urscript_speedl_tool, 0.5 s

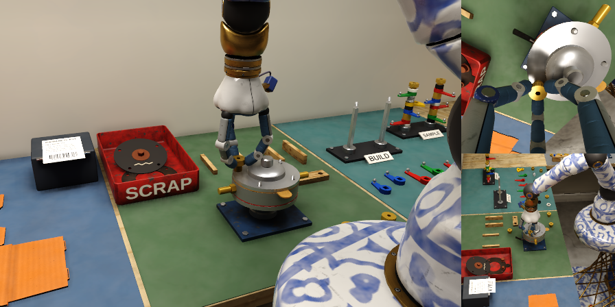R 23 310 657, -1 100 0, 40 0 -92, 19, tips 0 -18 146, 15 9 146, -15 8 146. Base. Camera 429, 1 42 91, 100 -3 0

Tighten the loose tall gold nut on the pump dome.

speedl(in_tool([-0.001, 0.000, 0.000, 0.00, 0.00, 0.10]), a=5)
rq_move(248)
set_thumb([0.000, -0.008, 0.004])
set_index([0.010, 0.008, 0.008])
set_middle([-0.013, 0.008, 0.007])
set_base([0.000, 0.000, 0.000])
